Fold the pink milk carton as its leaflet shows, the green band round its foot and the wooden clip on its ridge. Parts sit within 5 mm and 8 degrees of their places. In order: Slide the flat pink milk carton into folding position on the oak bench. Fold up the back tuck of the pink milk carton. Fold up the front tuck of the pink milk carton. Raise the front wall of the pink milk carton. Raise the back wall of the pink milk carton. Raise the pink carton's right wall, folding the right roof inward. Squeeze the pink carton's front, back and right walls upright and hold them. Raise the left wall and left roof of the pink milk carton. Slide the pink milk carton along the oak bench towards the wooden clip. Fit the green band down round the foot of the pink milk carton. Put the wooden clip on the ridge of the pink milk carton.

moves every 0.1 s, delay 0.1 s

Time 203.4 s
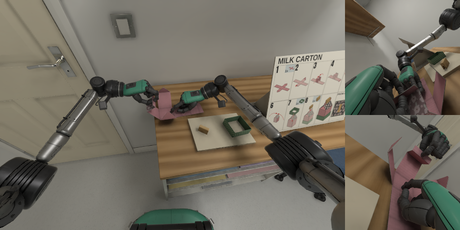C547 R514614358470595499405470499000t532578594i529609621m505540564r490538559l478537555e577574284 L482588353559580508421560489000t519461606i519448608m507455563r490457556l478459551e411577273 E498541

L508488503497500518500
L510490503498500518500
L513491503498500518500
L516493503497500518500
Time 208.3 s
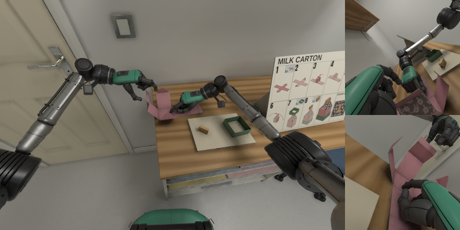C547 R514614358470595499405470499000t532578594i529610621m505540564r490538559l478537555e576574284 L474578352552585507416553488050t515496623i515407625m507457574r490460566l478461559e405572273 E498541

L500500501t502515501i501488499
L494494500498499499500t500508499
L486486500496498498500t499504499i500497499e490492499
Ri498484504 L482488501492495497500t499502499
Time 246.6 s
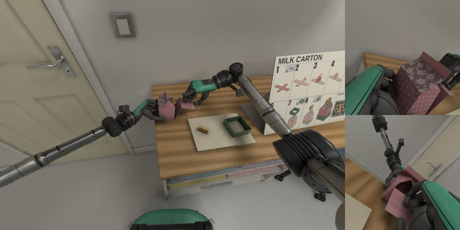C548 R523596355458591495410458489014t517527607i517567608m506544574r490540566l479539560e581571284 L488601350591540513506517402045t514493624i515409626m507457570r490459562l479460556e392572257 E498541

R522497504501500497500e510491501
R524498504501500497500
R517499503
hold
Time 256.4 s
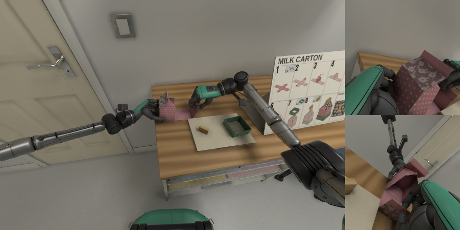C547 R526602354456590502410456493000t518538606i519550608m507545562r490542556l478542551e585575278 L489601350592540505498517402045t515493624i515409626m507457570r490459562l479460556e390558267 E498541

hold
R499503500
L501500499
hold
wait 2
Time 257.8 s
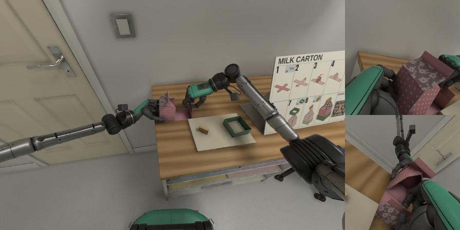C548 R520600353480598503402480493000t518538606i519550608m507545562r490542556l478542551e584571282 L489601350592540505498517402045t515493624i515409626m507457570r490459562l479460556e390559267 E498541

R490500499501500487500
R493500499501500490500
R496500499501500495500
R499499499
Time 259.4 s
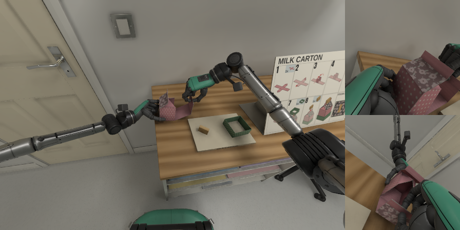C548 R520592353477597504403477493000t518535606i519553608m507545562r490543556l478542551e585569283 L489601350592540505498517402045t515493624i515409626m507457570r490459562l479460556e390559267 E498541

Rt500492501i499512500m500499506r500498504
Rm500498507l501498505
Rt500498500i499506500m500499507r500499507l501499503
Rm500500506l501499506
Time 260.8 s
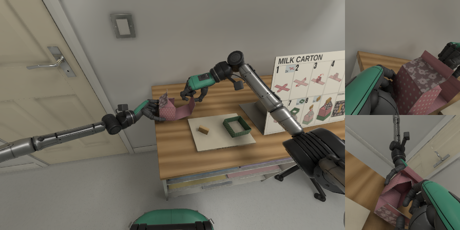C548 R521590353477597504403477493011t518529607i517565608m507543574r490540566l478539560e585569283 L489601350592540505498517402045t515493624i515409626m507457570r490459562l479460556e390559267 E498541

hold
hold
Rt500505500i501495500
R501501499
R502501499i501495500
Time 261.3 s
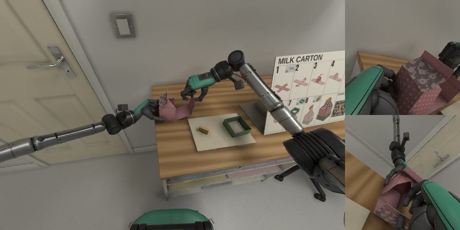C548 R521590353477597504403477493007t518531607i518563608m507543574r490540566l478539560e586569283 L489601350592540505498517402045t515493624i515409626m507457570r490459562l479460556e390559267 E498541

R503501499500501500500t500502500i500495500
Ri500495500
R502501500t500502500i501495500
R502501500t500503500i501495500
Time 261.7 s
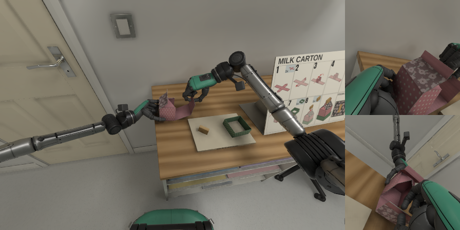C548 R522590353477597504403478494000t518534607i518556608m507543574r490540566l478539560e586569282 L489601350592540505498517402045t515493624i515409626m507457570r490459562l479460556e390559267 E498541

R502501499500501500500t500503500i501495500
Rt500503499i500497499
R500500500500500501500t500503499
R499499500500500503500t500501498i500497498
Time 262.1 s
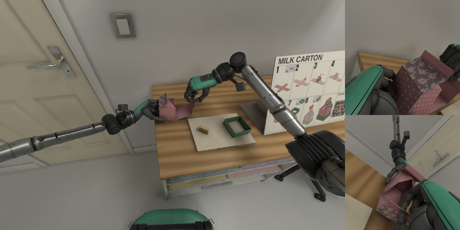C548 R522591352477597504403477494000t518537607i519552608m507543574r490540566l478539560e587569282 L489601350592540505498517402045t515493624i515409626m507457570r490459562l479460556e390559267 E498541

R496499499499500506500t500504497i501494496m500500498r500500498l501501498
R493499499499500511500t501507496i502491495m500500497r500500497
R490500499499500515500t501508496m500500497r500500497l501500497
R487500498499500517500t501509496m500500497r500500497l500500497
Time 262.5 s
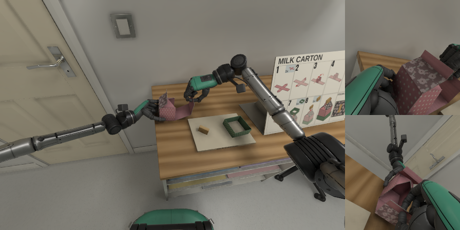C548 R520590352466594503406466495000t518538606i519550607m507543571r490541564l479540558e586573280 L489601350592540505498517402045t515493624i515409626m507457570r490459562l479460556e390559267 E498541

R485500498499500518500i502492495m500500497r500500497
R484501498499500518500m500500497r500500497l500500498
R484502499499500518500m500500497r500500497l501501498e489512495
R484501499499500517500
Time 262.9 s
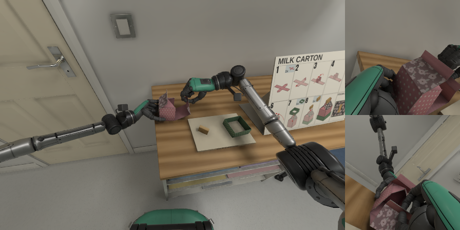C548 R513590352443582502418444495000t518538606i519550608m507543568r490540560l479540555e581578277 L489601350592540505498517402045t515493624i515409626m507457570r490459562l479460556e390559267 E498541

R486500499499500516500i502491494m500500497r500501497l500501498
R489501499499500513500
R492500499499499510500
Rm500501498r499501499l500501499
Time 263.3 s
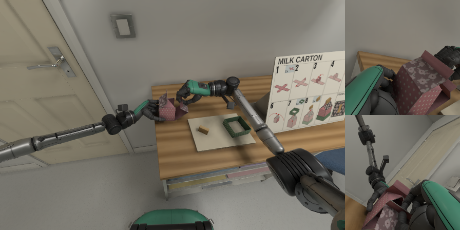C547 R507590352427569501431428496000t518538606i519550608m507544564r490541557l479541552e576582276 L489601350592540505498517402045t515493624i515409626m507457570r490459562l479460556e390559267 E498541

R498500499500500501500
R502498499500500497500
R508495500500500495500r500501499l500500499
R518492501501500494500
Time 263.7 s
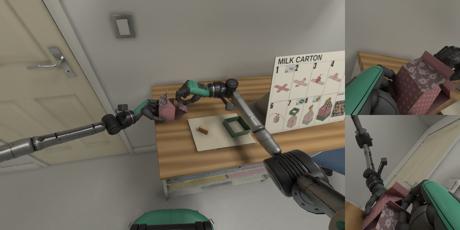C547 R508589351427569501431428496000t518538606i519550608m507545563r490542557l478542551e578581276 L489601350592540505498517402045t515493624i515409626m507457570r490459562l479460556e390559267 E498541

R526492501501500494500
R527495501
R521498502t501507497i502493496
R511500501t500502499i500498499
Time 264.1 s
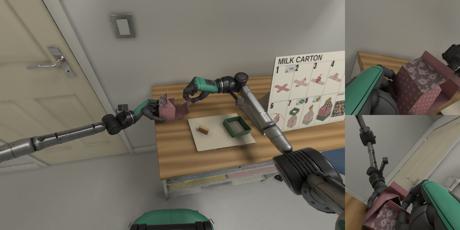C547 R517587352432573501427432496000t518538606i519550608m507545563r490543556l478542551e582579276 L489601350592540505498517402045t515493624i515409626m507457570r490459562l479460556e390559267 E498541

Rt500499500i500501500
hold
Rt500498500i500502500
Rt500497500i500502500
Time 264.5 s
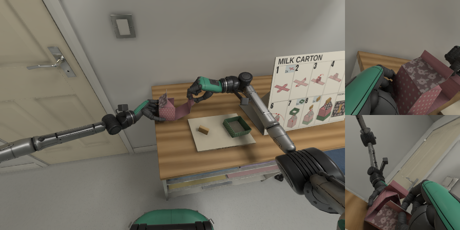C547 R519587352432573501427432496000t517536606i519552608m507545563r490543556l478542551e583579276 L489601350592540505498517402045t515493624i515409626m507457570r490459562l479460556e390559267 E498541

Rt500494500i499507500m500500502r500499502l500499501
Rt499490500i498513500m500499506r500497503
Ri498513500r500498506l500499504
Rt500495501m499500506l501499503
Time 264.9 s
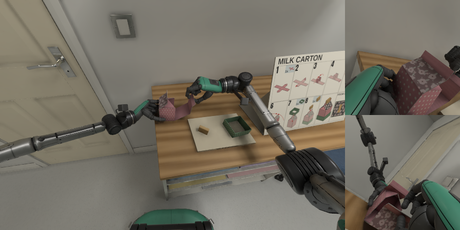C547 R519587352432573501427432496012t517527606i518564608m507543568r490540559l478540552e583579276 L489601350592540505498517402045t515493624i515409626m507457570r490459562l479460556e390559267 E498541

Rt501499500m499500506r500500503l501499506
Rr500500502
Rr500500502l500500504
Rm500500501r500500502
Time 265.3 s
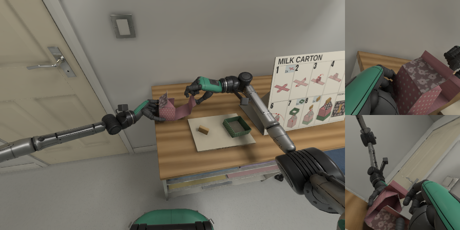C547 R519587352432573501427432496015t518526606i517568608m506543573r490540563l478539558e583579276 L489601350592540505498517402045t515493624i515409626m507457570r490459562l479460556e390559267 E498541

Rr500500502
Rr500500502
R501499500
R505495500
R508490500
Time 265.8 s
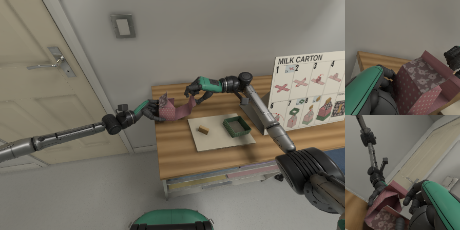C547 R520586352432573501427432496015t518526606i517568608m506543574r490540566l478540559e583579276 L489601350592540505498517402045t515493624i515409626m507457570r490459562l479460556e390559267 E498541

R509485500500500497500
R507481499500500493500
R501480499501500488500
R495482500501500485500
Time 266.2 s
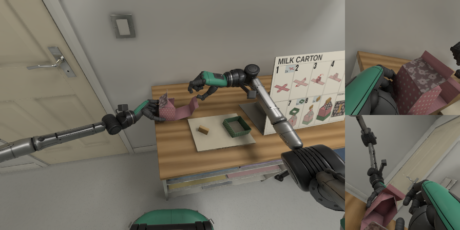C547 R523580352439579501421439496015t518526606i517568608m506543574r490540566l478540559e586575278 L489601350592540505498517402045t515493624i515409626m507457570r490459562l479460556e390559267 E498541

R493485500501500486500
R495488500501500489500
R497493500501500494500
hold
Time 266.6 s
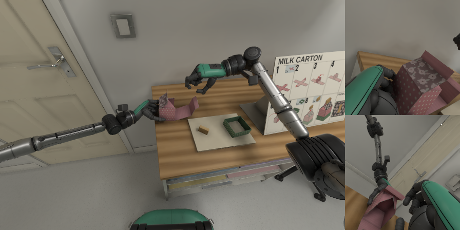C547 R521575352452588503412453495015t518526606i517568608m506543574r490540566l478540559e587570281 L489601350592540505498517402045t515493624i515409626m507457570r490459562l479460556e390559267 E498541

hold
R500500500500500500500 B499500500
B492499500
B478499500
B463498500
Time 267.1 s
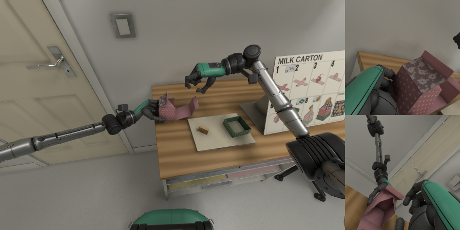C548 R521576352453588502412453495015t518526606i517568608m506543574r490540566l478540559e587570278 L490602349592540505498517401045t515493624i515409626m507457570r490459562l479460556e391558264 E498541

B451497500
B443496500
R501498497 B440496500
B443496500
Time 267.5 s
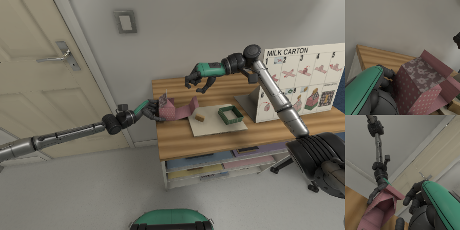C547 R521575352453588503412453495015t518526606i517568608m506543574r490540566l478540559e587570278 L489601350592540505498517402045t515493624i515409626m507457570r490459562l479460556e391559264 E498541

B450496500
B462497500
B476499500
hold
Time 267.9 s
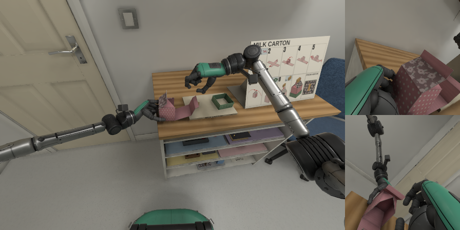C547 R521575353453588503412453495015t518526606i517568608m506543574r490540566l478540559e587570282 L489601350592540506498518402045t515493624i515409626m507457570r490459562l479460556e390559268 E498541

hold
hold
hold
hold
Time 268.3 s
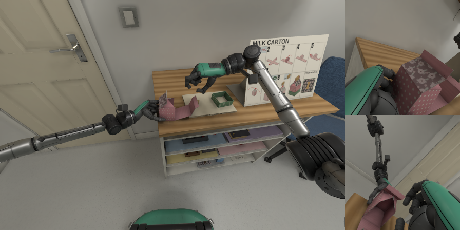C548 R521575352453588502412453495015t518526606i517568608m506543574r490540566l478540559e587570280 L489602350592540505498517401045t515493624i515409626m507457570r490459562l479460556e391559266 E498541

hold
hold
hold
hold
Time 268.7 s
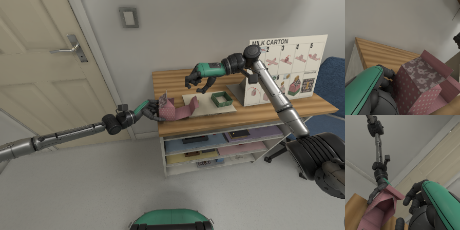C547 R521575352453588503412453495015t518526606i517568608m506543574r490540566l478540559e587570281 L489601350592540505498517402045t515493624i515409626m507457570r490459562l479460556e390559267 E498541

hold
hold
Rt500499502i500502503
Rt500492511i498511512
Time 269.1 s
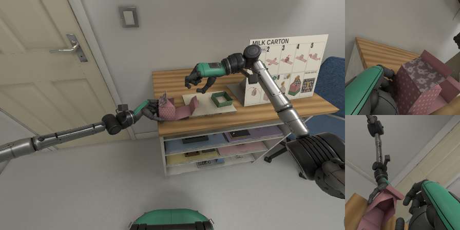C547 R521575352453588503412453495015t518526606i517568608m506543574r490540566l478540559e587570281 L489601350592540505498517402045t515493624i515409626m507457570r490459562l479460556e390559267 E498541

Rt502479517i498525516
Rt499468514i499532510
Rt499472505i500521503
Rt497484499
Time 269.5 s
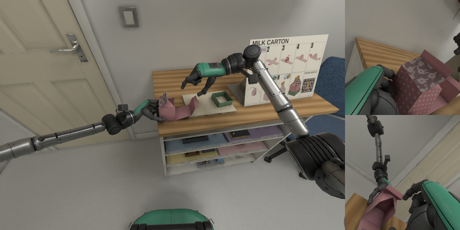C547 R521575352453588503412453495058t518498625i515599625m506543574r490540566l478540559e587570281 L489601350592540505498517402045t515493624i515409626m507457570r490459562l479460556e390559267 E498541

Rt497493498i500504499
Rt498497499
hold
R500500500t500508502i500491502
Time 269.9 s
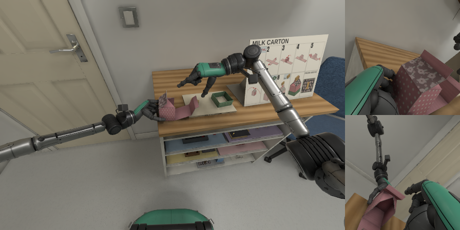C547 R521575352453588503412453495072t515488623i515606624m506543574r490540566l478540559e587570281 L489601350592540505498517402045t515493624i515409626m507457570r490459562l479460556e390559267 E498541

R500501503500503499500t500514502i500485502
R500503507501507497500t500516501i500484501
R501506512501512494500t500511500i500489500
R502508515501515492500t500510500i500489500
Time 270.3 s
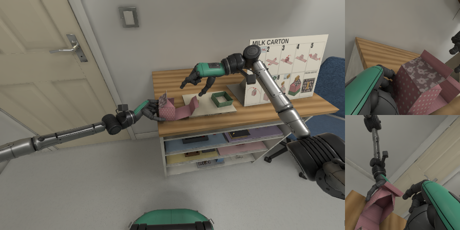C547 R521577355457590507410457503046t515504625i515588625m506543574r490540566l478540559e588570281 L489601350592540505498517402045t515493624i515409626m507457570r490459562l479460556e390559267 E498541

R504508516501516492500t500512500i500488500
R505508515502517492500t500512500i500489500
R506507514502517492500t500510500i500488500
R508506514501516492500t500509500i500494500
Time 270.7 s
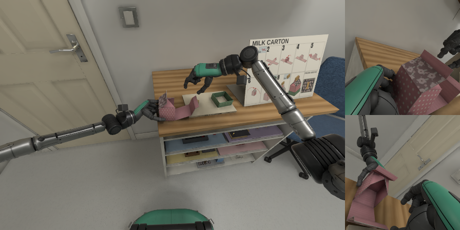C547 R524580362471594517409468524026t515518625i515573626m506543574r490540566l478540559e590569279 L489601350592540505498517402045t515493624i515409626m507457570r490459562l479460556e390559267 E498541

R510506513501516492500t500508500i500494500
R512506512502517492500t500502499i500494499
R514505511502517491500t501507498i501488497m500500498r500500498l501500498
R515504510501517491500t500501500i500499500m500500501r500500501l501499500
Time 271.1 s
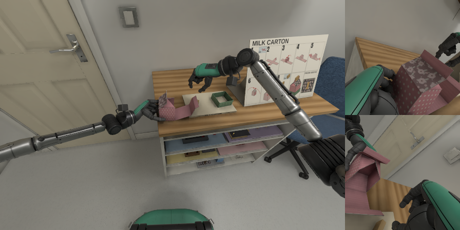C547 R529583368488596524414478545014t515525624i515564624m506543573r490540565l478540559e593568278 L489601350592540505498517402045t515493624i515409626m507457570r490459562l479460556e390559267 E498541

R516503508501517492500t500506499i500496499m500500499r500500499l501500500
R517503507502517492500t499499501i499505501m500500501r500500501l500500501
R518502505502516492500
R520501504501516491500t500498501
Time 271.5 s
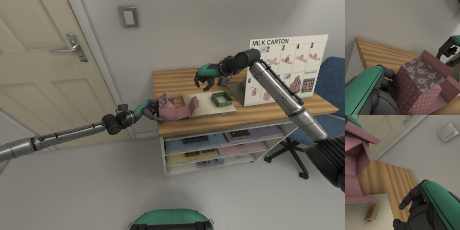C547 R537585371505596526425487565013t515527624i515566625m506543574r490540566l479539559e595567277 L489601350592540505498517402045t515493624i515409626m507457570r490459562l479460556e390559267 E498541

R521500502501516491500
R520499501501517492500
R521499499501517492500
R522497497501517491500
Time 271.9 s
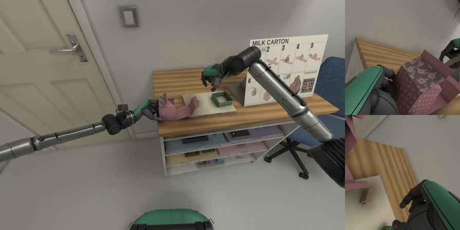C547 R547584371523594524442494581014t515526625i515567625m506543574r490540566l479539559e597566277 L489601350592540505498517402045t515493624i515409626m507457570r490459562l479460556e390559267 E498541

R523496495501517491500 Lt499499500
R522496494502517491500
R522495492501516492500
R522494490501516492500 Lt500499500
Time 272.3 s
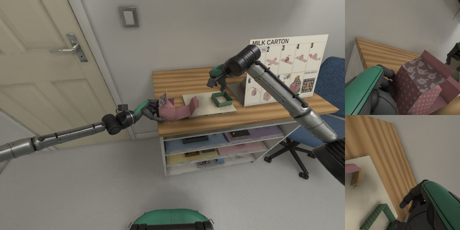C547 R557583369539590518462498593014t515526625i515567625m506543574r490540566l479539559e598565276 L489601350592540505498517402045t515493624i515409626m507457570r490459562l479460556e390559267 E498541

R521495489501516492500
R519501489501514492500
R513515491500510494500 Lt501499500
R507528495500506497500e502506494
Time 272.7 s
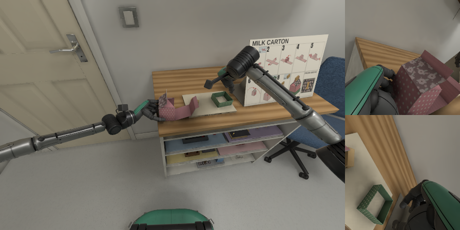C547 R565584364551585510481499598014t515526625i515567625m506543574r490540566l479539559e599565275 L489601350592540505498517402045t515493624i515409626m507457570r490459562l479460556e390559267 E498541

R503531498e502506494
R501523499500501499500
R500512499
hold
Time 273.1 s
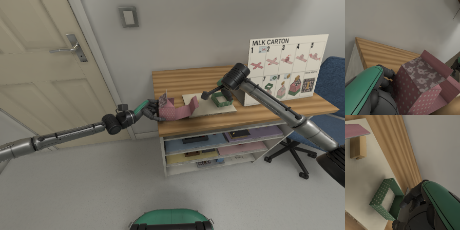C548 R566593363553585509484500599014t515526625i515567625m506543574r490540566l479539559e600567273 L489601350592540505498517402045t515493624i515409626m507457570r490459562l479460556e390559267 E498541

hold
R500506499
R500512498500500501500
R500515498
R500513499
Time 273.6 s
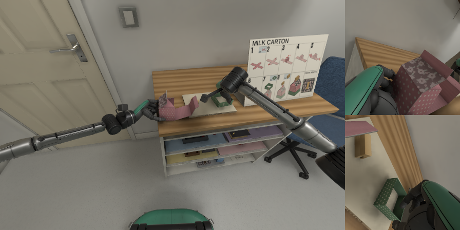C548 R566597363552585509484500599014t515526625i515567625m506543574r490540566l479539559e600568272 L489601350592540505498517402045t515493624i515409626m507457570r490459562l479460556e390559267 E498541

hold
R500502499
hold
R500500500
